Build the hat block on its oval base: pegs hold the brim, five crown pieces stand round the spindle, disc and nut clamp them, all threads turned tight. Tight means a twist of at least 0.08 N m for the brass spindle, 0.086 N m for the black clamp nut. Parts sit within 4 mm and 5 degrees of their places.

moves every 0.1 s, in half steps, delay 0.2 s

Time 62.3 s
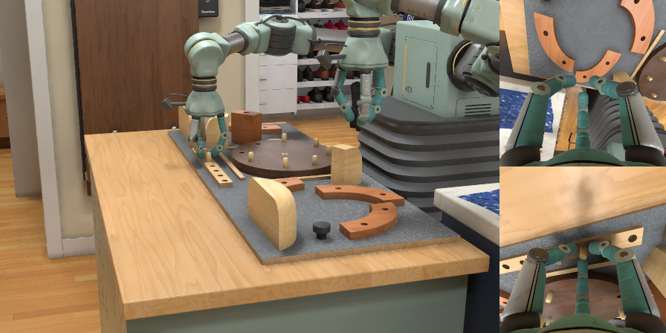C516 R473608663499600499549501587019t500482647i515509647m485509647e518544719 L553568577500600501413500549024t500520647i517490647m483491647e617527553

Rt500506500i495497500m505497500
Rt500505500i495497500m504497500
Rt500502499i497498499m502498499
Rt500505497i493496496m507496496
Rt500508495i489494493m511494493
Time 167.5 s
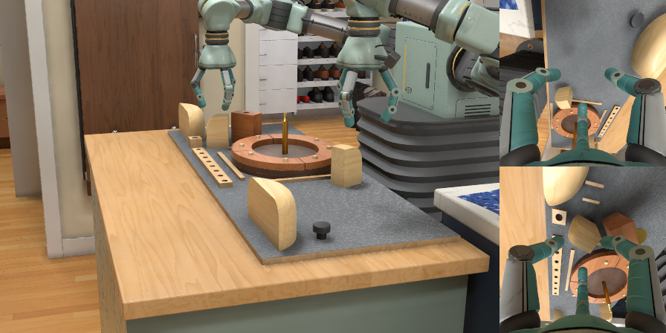C516 R478586700501600499600499496064t500460647i534520646m465520647e519532758 L553568577500600500445500417075t500546647i539477646m461477646e614533552

hold
hold
R504506502502500500500
R506516503
R506532503
R504542502
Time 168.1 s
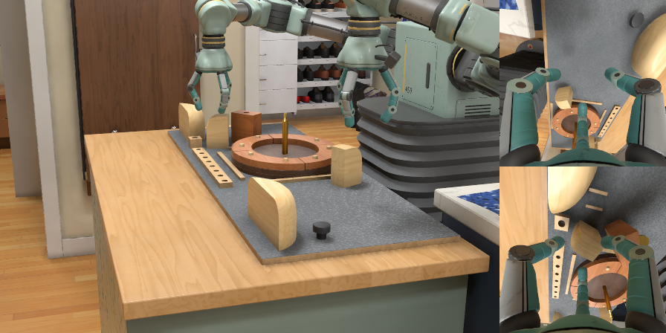C516 R477587700500600499600500497064t500460647i534520646m465520647e518533758 L553568577500600500445500417075t500546647i539477646m461477646e614533552

R502548502
R502550502
R502542502
R504530502
hold
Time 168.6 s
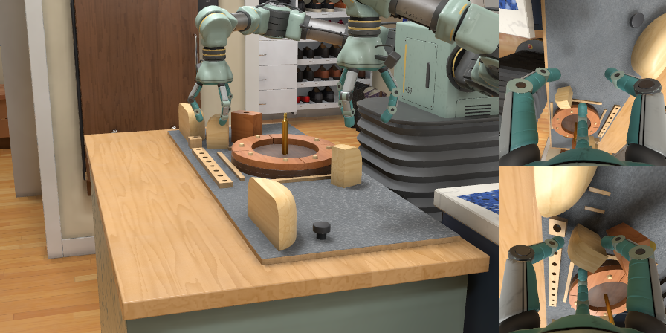C516 R477596701500600500600500497064t500460647i534520646m465520647e517538759 L553568577500600500445500417075t500546647i539477646m461477646e614533552

R502506500
R502500500
Rt500504500i497498500m504498500
Rt500512500i490494500m511494500
Rt500512500i490494500m511494500
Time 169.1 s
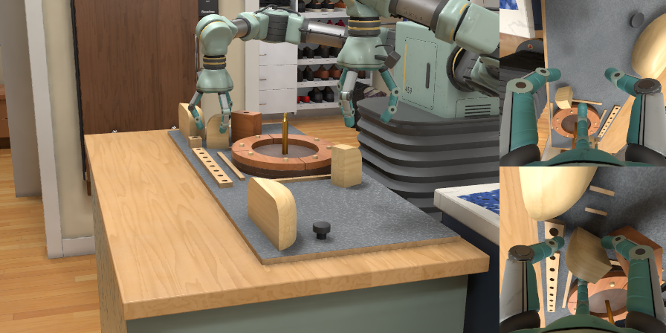C516 R478600700500600500600500497064t500460647i534520646m465520647e517541759 L553568577500600500445500417075t500546647i539477646m461477646e614533552

Rt500512500i490494500m511493500
Rt500501499i495498500m503498499
Rt500505498i493497498m508496497
Rt500509496i487494494m514493493
Rt500513495i483491492m519491492
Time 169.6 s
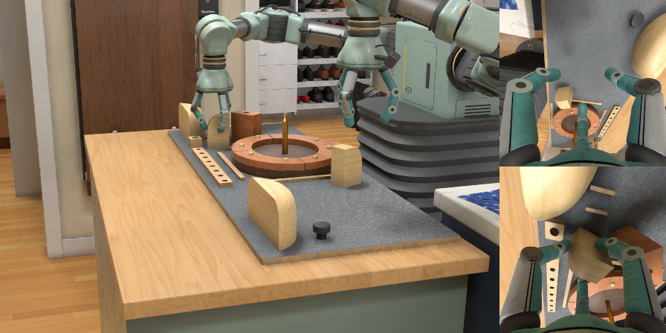C516 R478600700500600500600500497044t500471647i527514647m474514648e517541759 L553568577500600500445500417075t500546647i539477646m461477646e614533552

Ri483492492m518492492
hold
Ri483494493m518493492
hold
Rt500509497
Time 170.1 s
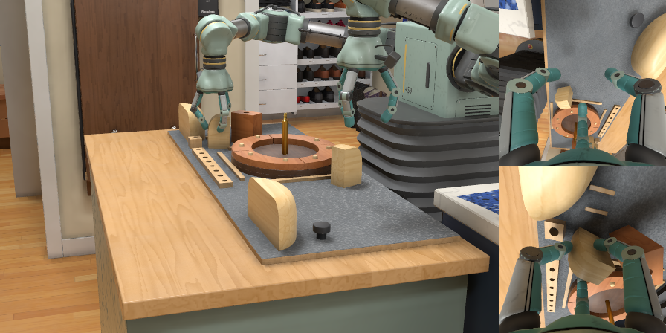C516 R478600700500600500600500497039t500474645i526513646m475513646e517541759 L553568577500600500445500417075t500546647i539477646m461477646e614533552

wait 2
R502486502i482495493m519494493
R504472502
R510458499500508500500
R521450492500518502500
R540444480500536500500t500504499i481496493m520494492
R557444470500552500500i480496492m521495491
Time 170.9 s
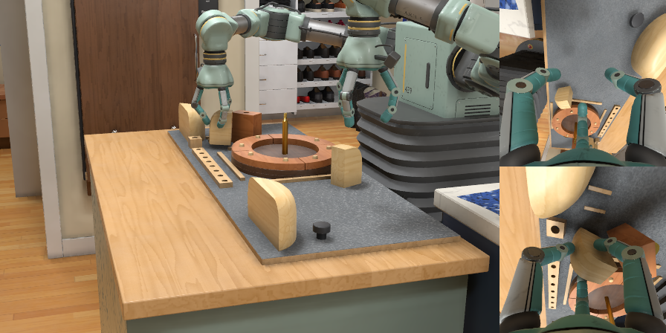C516 R479595700500600500600500493035t500480644i526512646m475512646e518538759 L553568577500600500445500417075t500546647i539477646m461477646e614533552

R572446461500566500500t500499500i480497493m520497492e499490486
R581454456500574500500t500503498i484494494m516494493e498494482
R585460454500578500500
R585468454500580498500
R585474454500582498500t500502499
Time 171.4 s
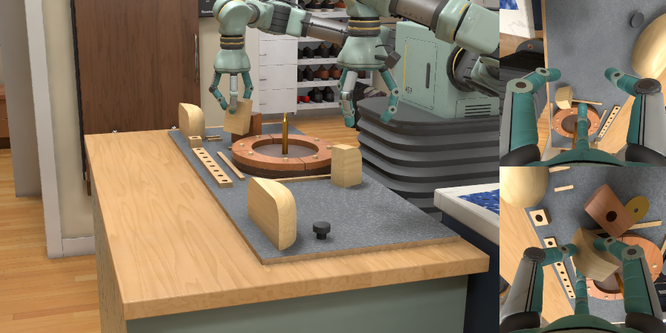C516 R490586693499600500590501456033t500481643i526511646m475510646e518535758 L553568577500600500445500417075t500546647i539477646m461477646e614533552

R587480455500582498500
R585490456500580500500
R581498458500574500500
R568510465498562500500m517496494
R553520473498550498500
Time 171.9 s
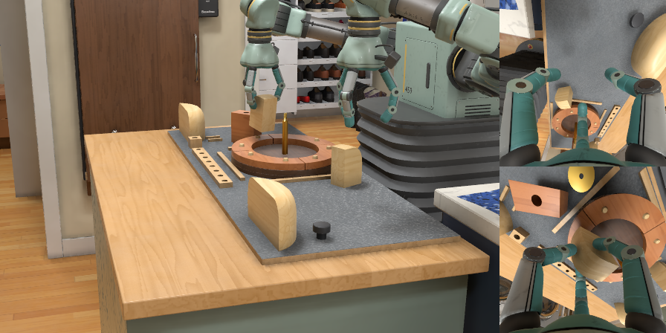C516 R508582684500600501552501415033t500481643i526511646m475509645e517535753 L553568577500600500445500417075t500546647i539477646m461477646e614533552

R534530485498532500500i483496494m517497494
R519532494500518500500
R508524499
hold
hold
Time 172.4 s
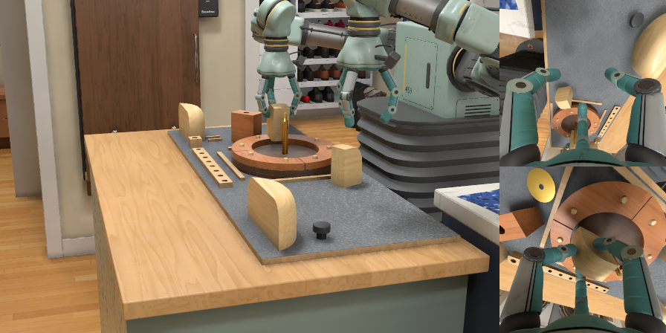C516 R516587679500600500526500403033t500481643i526511646m476509646e516541748 L553568577500600500445500417075t500546647i539477646m461477646e614533552

R502498502
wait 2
R501496508492498497500
R499494512484498494500
R498494516479496494500
R496494516479496494500
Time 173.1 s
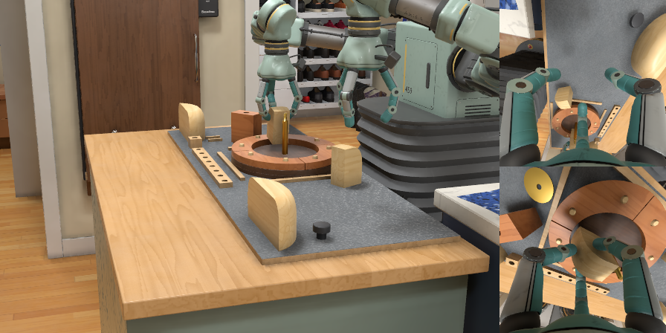C516 R516589679500600500526500403033t500481643i526511646m476509646e515542748 L553568577500600500445500417075t500546647i539477646m461477646e614533552

R499494512482496496500
hold
R502496502496500500500i482497494
Rm517498494
hold
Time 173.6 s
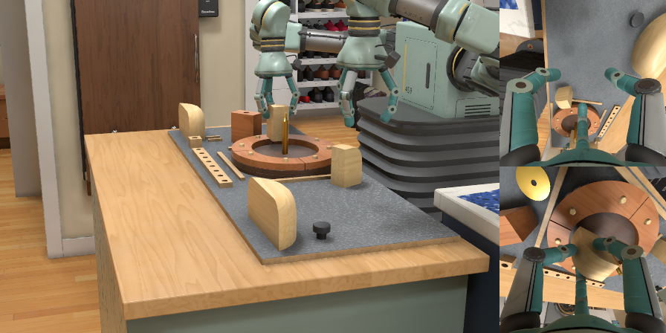C516 R516588681504599487528486405033t500481643i526511646m476509646e516548756 L553568577500600500445500417075t500546647i539477646m461477646e614533552

hold
R502498504
R502502504
R502506504502500500500
R502508504
R502508504
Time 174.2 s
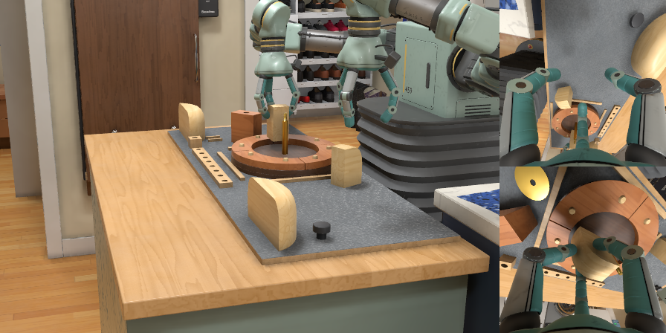C516 R516588680504599487528487405033t500481643i526511646m476510646e516548756 L553568577500600500445500417075t500546647i539477646m461477646e614533552

R502508504
R502508504
R502508502
R502508504i482497493
R500508504
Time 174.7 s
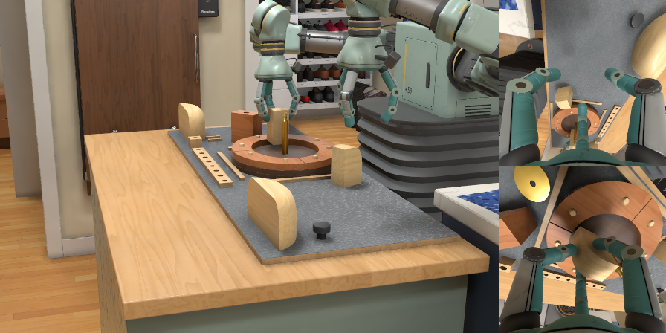C516 R516590681504599488528488405033t500481643i526511646m476510646e516549756 L553568577500600500445500417075t500546647i539477646m461477646e614533552

R499510506
R499510508
R501512508
R501510506
R502508504m518498494
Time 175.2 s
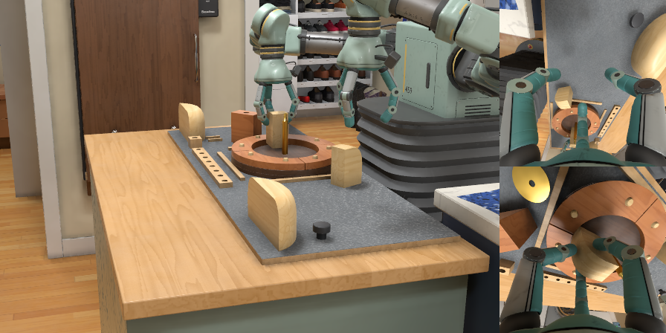C516 R516593681504599488528488405033t500481643i526511646m476510646e516551757 L553568577500600500445500417075t500546647i539477646m461477646e614533552

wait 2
R502502502t500501500i487496496m512497496
Ri495499499m505499499
Rt500499500i501500500m499500500
Rt500498500i502501500m498501500
Rt500496500i502502500m498502500
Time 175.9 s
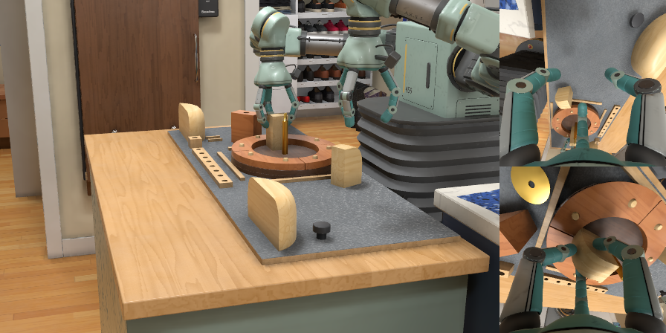C516 R516594682504599488528487405034t500481643i527511646m475510646e516552757 L553568577500600500445500417075t500546647i539477646m461477646e614533552

Rt500496500i503503500m497503500
Rt500497500
Rt500495501i501502500m498502500
R502494502t500493502i499502500m499503500 L501498506500498500500t500495499i497502500m503502500
R502478502t500493503m500503501 L502502520500490500500i496503500m504503500
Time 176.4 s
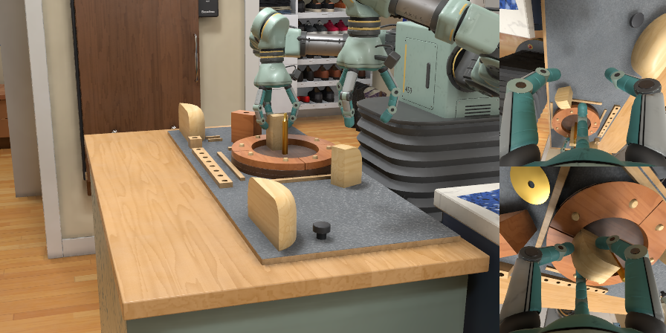C516 R516595682504599488528487405043t500476643i530513646m472512646e516552757 L553568577500600500445500417075t500546647i539477646m461477646e614533552

R502458502t500495502i499502501m500503501 L504508543500480500500t500495500
R502442502t500497501 L505518573500466500500t500498500i497502500
R501436506 L506526597500454500500t500493499i491505499m508505499
R498444522 L506536617500444500500t500498500i497502500m503502500
R496452544502500500500t500499501 L505540625500438500500t500501501i501499501m499500501
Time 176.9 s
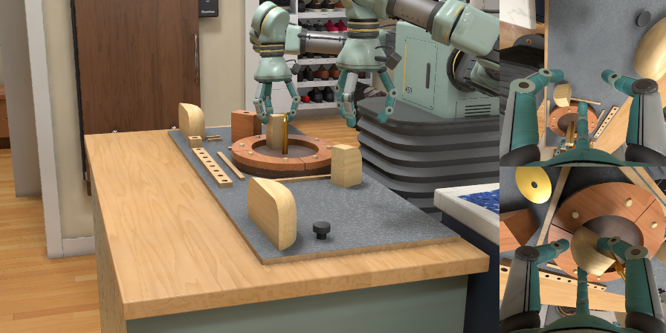C516 R516590682504599488528487405050t500468646i530516647m471516647e516549757 L553569582500600500452500412066t500540647i535480646m464479646e612534552

R488458579504500502500 L505544627500436500500t500503501i504498501m497498501
R485460613506500503500t500499500 L505546625502438500500t500502500
R480460641508500503500 L507548611502444500500
R478462655508500503500 L506546595502454500500
R478464659508500503500 L505542567502466500500
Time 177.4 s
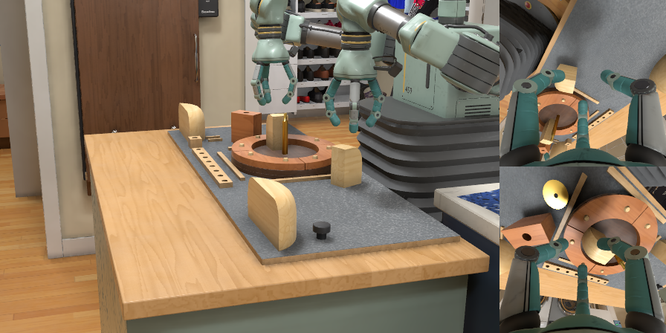C516 R514580692503599490528489405051t500466647i529516647m471516647e518541765 L554578606500600499492499400063t500540647i534480647m466480647e597541557

R478466659508500503500 L504538545502478500500
R478466659510500501500 L504524522
R478468655510500503500 L503512508500494500500
R481472643 L504502502
R483476625508500503500
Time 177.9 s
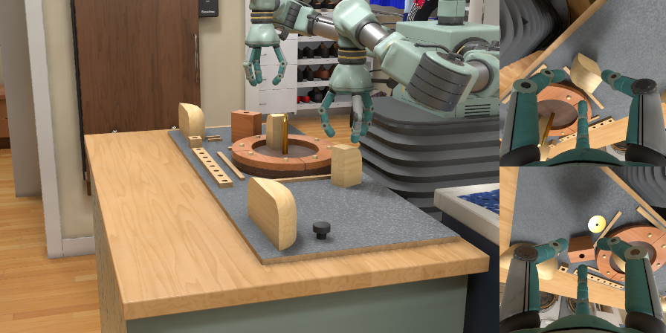C516 R508573727501600495528495404052t500466646i529516647m471516647e533534794 L554587621500600500516500401064t500540647i534480647m466480647e585550562

R488482597
R491486569
R496490540504500500500
hold
hold
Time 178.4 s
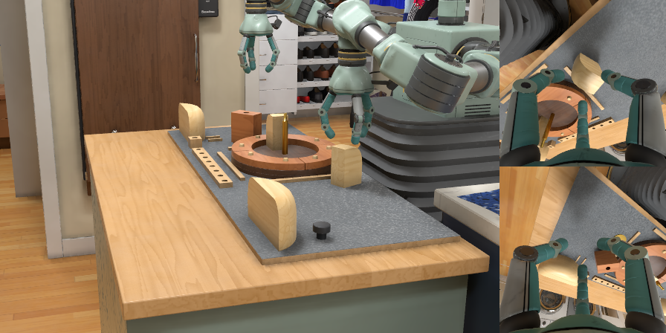C516 R504569750500600499528499404052t500466646i529516647m471516647e543532805 L554587621500600500517500401064t500540647i534480647m466480647e585550562

hold
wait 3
R502496496 L502498496
hold
hold
hold
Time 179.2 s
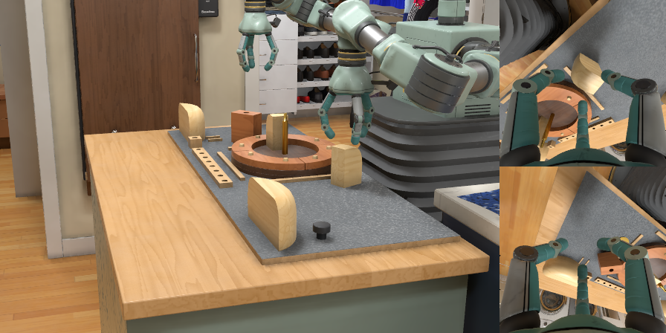C516 R504568751500600500528500404052t500466646i529516647m471516647e543532805 L554587621500600500517500401064t500540647i534480647m466480647e585550562

R502498498
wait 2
L504508498
L504518496
L504532496502500500500
L504540498
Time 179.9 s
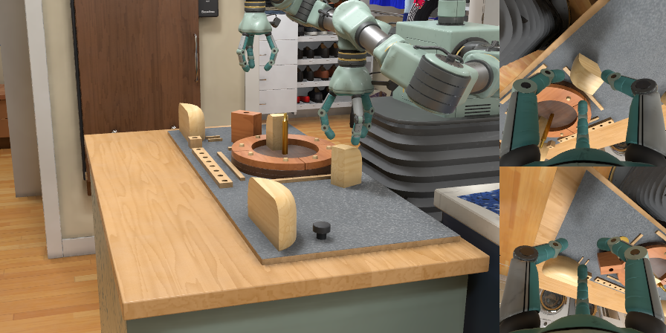C516 R504568751500600500528500404052t500466646i529516647m471516647e543532805 L554588620500600500517500401064t500540647i534480647m466480647e585550562

L504548498
L502548500
L502542500
L502530500
hold
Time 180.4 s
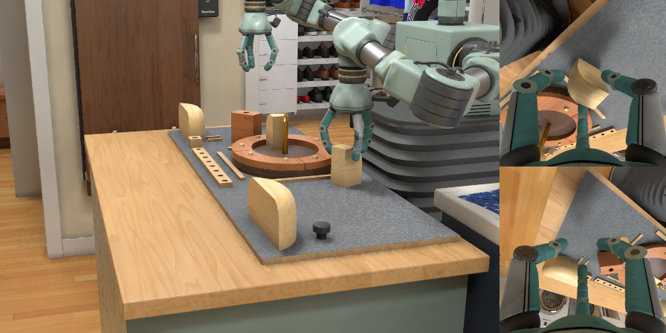C516 R504568750500600500528500404052t500466646i529516647m471516647e543532805 L555597620500600501517500401064t500540647i534480647m466480647e587556561

hold
hold
Lt500496500i496502500m504502500
Lt500488500i489506500m510506500
Lt500488500i489506500m510506500
Lt500488500i489506500m511506500
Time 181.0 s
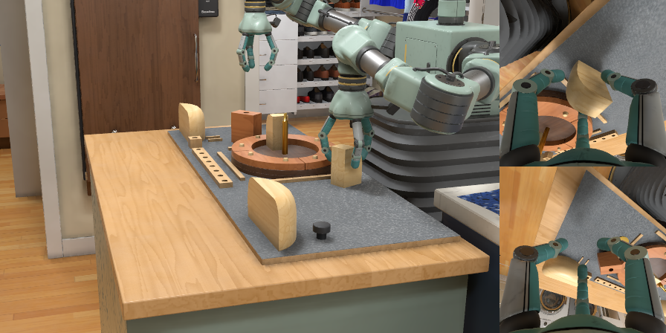C516 R504568750500600500528500404052t500466646i529516647m471516647e543532805 L555600620500600500517500401059t500538647i533481647m468481647e587559560

Lt500496500i492505500m499500500
Lt500496498i493504497m507505497
Lt500491496i488507494m513509494
Lt500491496i491505495m515509494
Lm513509495
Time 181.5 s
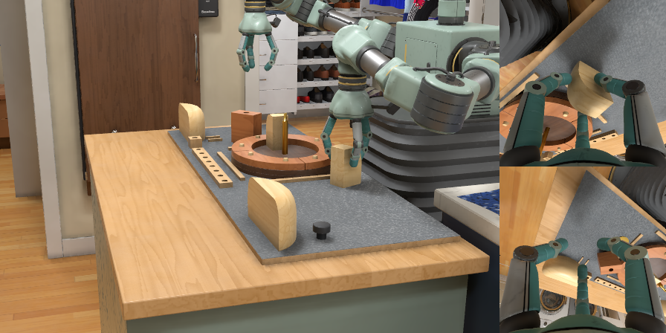C516 R504568751500600500528500404052t500466646i529516647m471516647e543532805 L555600620500600501517500401042t500529647i523487648m473484647e587559561

Lt500490496i492505496m514510494
Lt500488496i490506495m514512493
Lt500487495i488506494m516513492
L502498500i488506495
Lm515513493
Lm515514493
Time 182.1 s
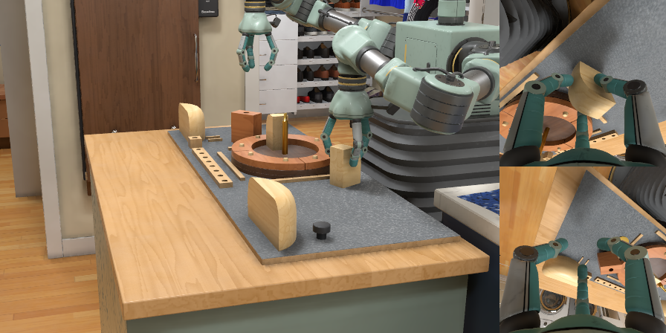C516 R504568750500600500528500404052t500466646i529516647m471516647e543532805 L555600620500600500517500401039t500528646i521488645m475484646e587559561

L502492500
L502480500
L500464502500504502500
L498448504500512502500
L489440513500530502500
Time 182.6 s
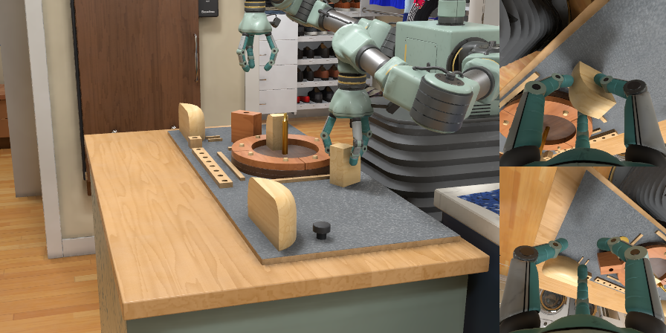C516 R504568750500600500528500404052t500466646i529516647m471516647e543532805 L554598620500600500517500401039t500528646i521488645m474485646e587558561

L476436522500552500500i490506495m515515492
L465442533500574500500
L456450540500590500500
L451462543500600500500
L451470545500604500500i491505496m515514492
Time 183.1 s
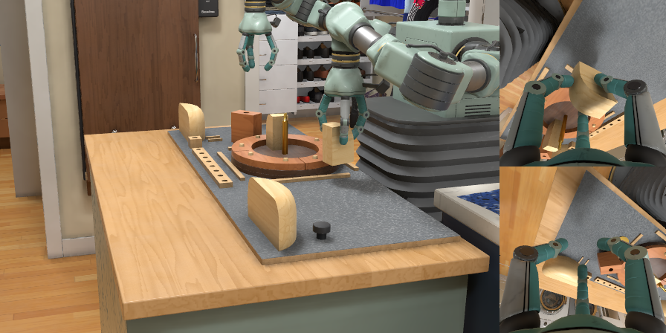C516 R504568750500600500528500404052t500466646i529516647m471516647e543532805 L550588624500600500486500401039t500529646i520488645m474486646e583549564

L451478545500606500500
L451482545500606502500
L449488545500606502500
L449494545502606502500i492505497
L449500545500606500500
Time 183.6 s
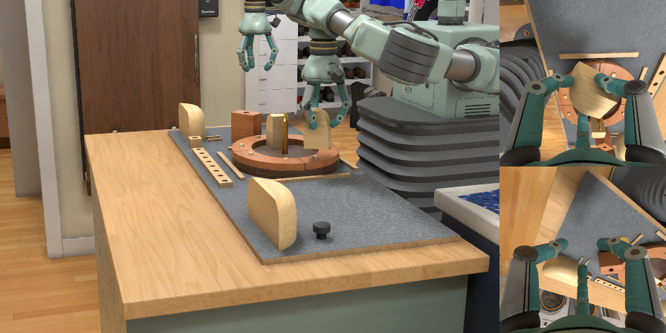C516 R504568751500600500528500404052t500466646i529516647m471516647e543532805 L539583633500600500423501436039t500529646i520488645m474486646e574539572

L451504543500604500500
L456510540500594502500
L465514533502580502500
L475522524502558502500t499487495i493505497
L487526513502536500500
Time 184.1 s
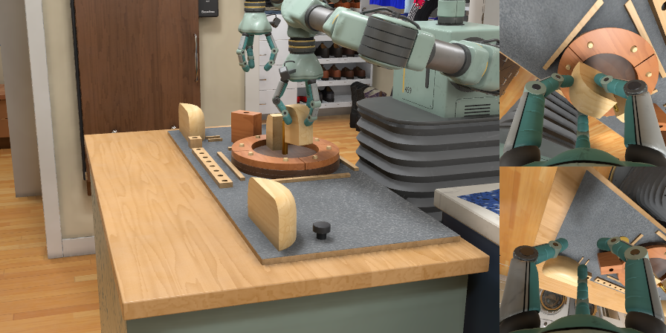C516 R504568751500600500528500404052t500466646i529516647m471516647e543532805 L528584643501600500400501508039t500529646i520488645m474486646e565533584

L495524506
hold
L502504498500502502500t499486495i494504498m515515492
hold
hold
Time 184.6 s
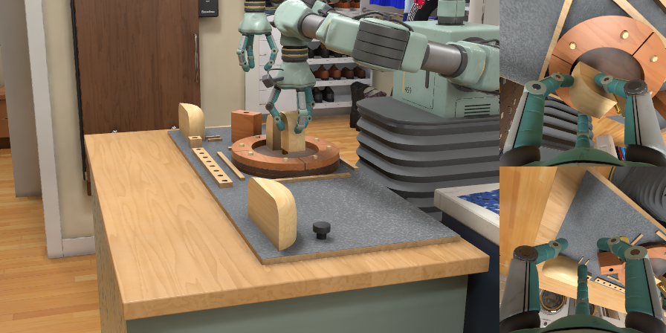C516 R504568751500600500528500404052t500466646i529516647m471516647e543532805 L526588645501600500403501524039t500529646i521488645m474486646e563535585

hold
L502500498
L504504498502500500500
L504506496502502502500
L506508497504504502500
L504508496
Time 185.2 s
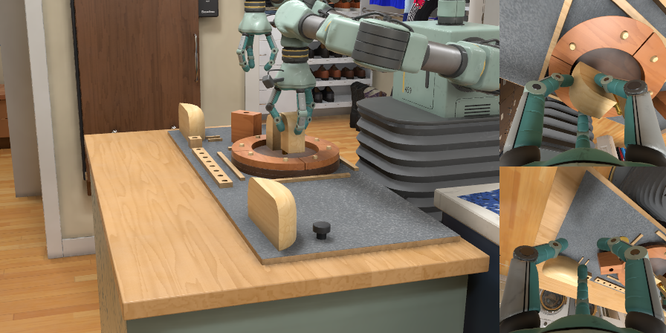C516 R504568751500600500528500404052t500466646i529516647m471516647e543532805 L526589645500600501403500525039t500529646i521488646m474486646e563536585

L504508496502502502500e498520496
L502508498e496518500
L504508498
L502508498
L504510496t499486495i495504498m514515492
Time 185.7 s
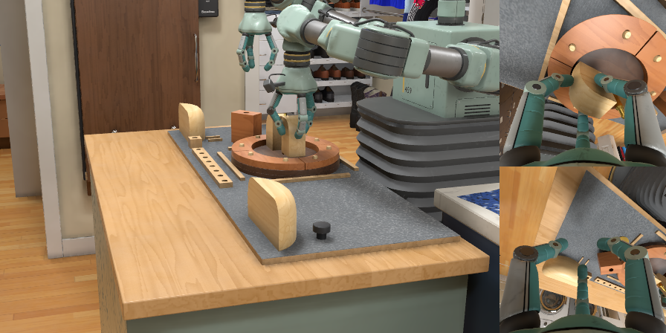C516 R504568751500600500528500404052t500466646i529516647m471516647e543532805 L526591644499600502403498526039t500529646i521488646m474486646e564539584

L505510494
L505510492
L505510492
L503510494
L502510496
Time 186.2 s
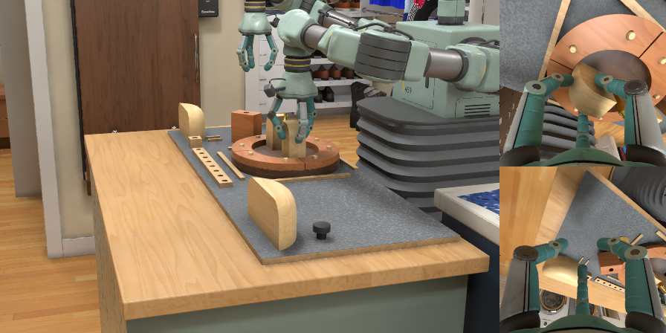C516 R504568751500600500528500404052t500466646i529516647m471516647e543532805 L526594644499600502403498526039t500529646i521488646m474486646e564540583

hold
hold
hold
L502498498
hold
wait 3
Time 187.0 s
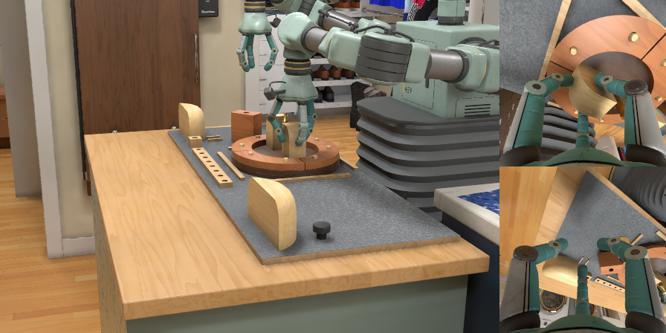C516 R504568751500600500528500404052t500466646i529516647m471516647e543532805 L526595643499600502403498526041t500530647i521488646m474485646e564541582

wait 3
Lt499490497i497503499m511510496
Lt500497499i499501500m503503499
Lt500501500i501500500m499500500
Lt500502500i502499500m498499500
Lt500503500i503498500m497499500
Lt500504500i504498500m497499500
Li503498500m497499500
Li505497500m499499500
hold
Li504498500
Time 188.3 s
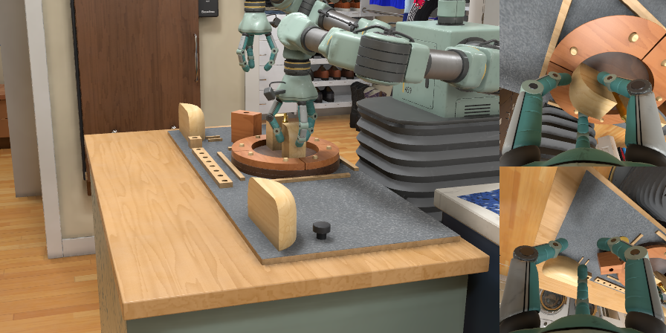C516 R504568751500600500528500404052t500466646i529516647m471516647e543532805 L526595643499600502403498526050t500534647i526485646m470483647e564542582

R500498498500496500500t500495500i504503500m496503500 L502492498
R488500495500484500500t500487500i512507500m488507500 L504476498
R473504491500466500500t500482500i516510500m484510500 L504456500
R453512483500442500500 L504440500
R438518480500420500500 L504434496
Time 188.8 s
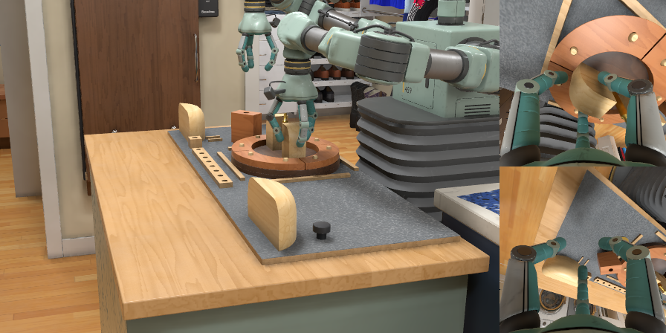C516 R503569751500600500530500405062t500460647i533519647m467519647e542532804 L526594643499600502403498526054t500535647i530483646m470483647e564541583

R424522474500406502500 L510442479
R418524474500400502500 L519450456
R414524471500396502500 L532458419
R416526471500396502500 L546460388
R416526473500396502500 L556460365498500498500
